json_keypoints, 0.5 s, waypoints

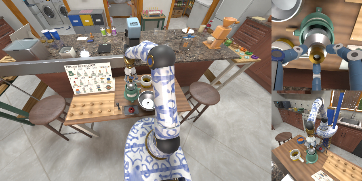R 554 125 214, 0 0 -100, 41 91 0, 42, tips 0 -29 146, 25 15 147, -25 14 147. Base. Head -6 54. Camera 13 143 800, 58 -7 -81, -11 -99 0
{"arm": {"points": [554.1, 125.0, 333.7, 540.7, 96.4, 213.8, 566.4, 153.2, 213.6], "thumb": [0.0, -29.4, 146.4], "index": [25.3, 14.7, 146.5], "middle": [-25.2, 14.3, 146.7]}, "base": [0.0, 0.0, 0.000], "head": [-0.113, 0.943]}

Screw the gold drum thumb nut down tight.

{"arm": {"points": [554.0, 124.5, 333.8, 574.1, 101.8, 213.5, 532.3, 148.3, 214.0], "thumb": [0.0, -28.7, 146.6], "index": [25.4, 14.8, 146.4], "middle": [-25.0, 14.2, 146.6]}, "base": [0.2, 0.0, 0.000]}
